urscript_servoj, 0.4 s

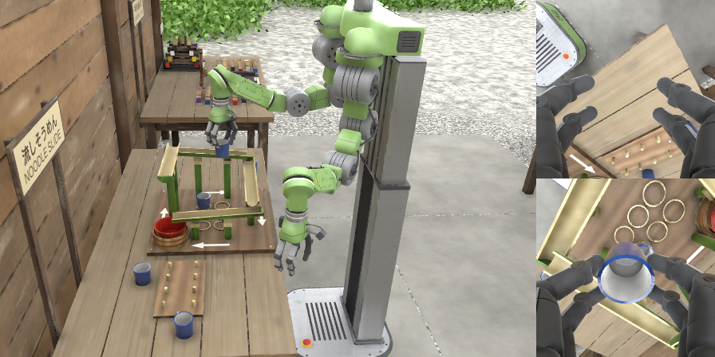R joints -9 -16 84 49 109 161 80, 483 -132 320, -1 0 -100, 80 60 -1, 41, tips 19 -28 146, 18 29 146, -18 30 146, -18 -28 146. L joints 55 -24 64 72 59 -146 -123, 287 498 226, 0 0 -100, 60 80 0, 62, tips 18 39 146, 18 -39 146, -18 -39 146, -18 39 146. Torso joints 811. Base. Camera 477 1607 1086, -9 -88 -47, -100 9 3
servoj([-0.1559, -0.2865, 1.4696, 0.8560, 1.8945, 2.8097, 1.4047]) # right
rq_move(172) # right
set_thumb([0.019, -0.028, 0.146]) # right
set_index([0.018, 0.029, 0.146]) # right
set_middle([-0.018, 0.030, 0.146]) # right
set_ring([-0.018, -0.028, 0.146]) # right
servoj([0.9645, -0.4208, 1.1201, 1.2540, 1.0267, -2.5541, -2.1547]) # left
rq_move(131) # left
set_thumb([0.018, 0.039, 0.146]) # left
set_index([0.018, -0.039, 0.146]) # left
set_middle([-0.018, -0.039, 0.146]) # left
set_ring([-0.018, 0.039, 0.146]) # left
set_torso([0.811])
set_base([0.000, 0.000, 0.0000])

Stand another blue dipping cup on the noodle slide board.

servoj([-0.1448, -0.2449, 1.1385, 1.0466, 2.1314, 2.5334, 1.9509]) # right
rq_move(202) # right
set_thumb([0.019, -0.018, 0.144]) # right
set_index([0.018, 0.015, 0.143]) # right
set_middle([-0.018, 0.015, 0.143]) # right
set_ring([-0.018, -0.016, 0.143]) # right
servoj([0.9650, -0.4324, 1.1503, 1.2371, 1.0298, -2.5577, -2.1527]) # left
rq_move(130) # left
set_thumb([0.018, 0.038, 0.146]) # left
set_middle([-0.018, -0.038, 0.146]) # left
set_ring([-0.018, 0.038, 0.146]) # left
set_torso([0.807])
